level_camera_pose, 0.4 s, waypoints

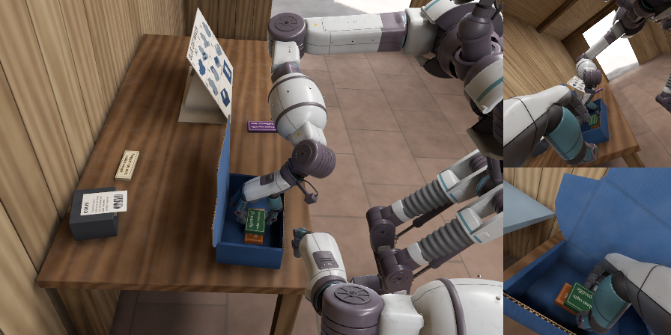R 68 849 730, -4 100 1, -100 -4 8, 49, tips 21 21 153, 30 90 154, 6 90 154. L 163 679 457, -4 93 37, 18 37 -91, 54, tips 21 -21 154, 30 -95 155, 6 -95 155. Base. Camera 1673, 5 67 74, 100 -7 0
R517712433496600501400496508049t500500500i500500500m500500500 L541670364496593537518537409054t500500500i500500500m500500500 B500500500

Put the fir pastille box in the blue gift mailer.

R517714432497600501400497508049t500499500i500501500m500501500 Lt500500499
